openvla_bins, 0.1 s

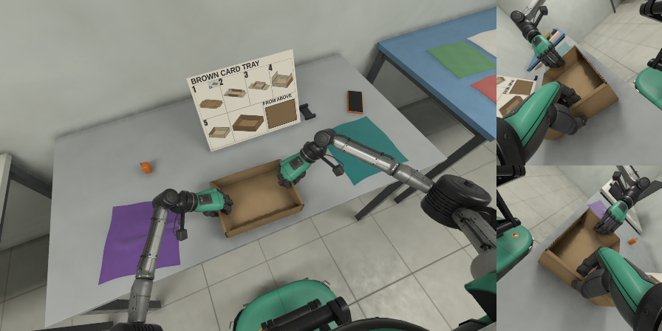R 152 69 828, 5 51 86, -90 39 -18, 4, tips 15 35 124, 18 54 125, 5 53 125, -13 51 122, -27 51 108. L -94 165 802, 17 47 86, -94 35 -1, 17, tips 15 -34 123, 21 -65 125, 3 -65 125, -12 -65 121, -28 -62 109. Base. Camera 1601, -4 -51 -86

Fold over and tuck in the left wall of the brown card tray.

128 128 128 128 128 128 0 128 128 128 128 128 128 128 128 128 128 128 128 128 128 128 128 128 128 128 128 128 5 128 127 127 128 129 128 128 129 127 128 128 128 128 129 128 128 128 128
